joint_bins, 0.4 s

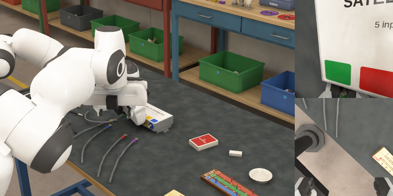R joints 127 -33 -87 108 -33 70 -188, 586 -97 269, 5 10 -99, 84 -54 -1, 80. L joints 16 46 -6 80 -26 55 36, 797 277 37, 13 41 -91, 19 -91 -38, 11. Camera 48 -1336 968, 42 80 -44, 88 -48 -3

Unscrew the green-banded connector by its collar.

128 128 128 128 128 128 128 255 60 109 187 173 203 54 71 21
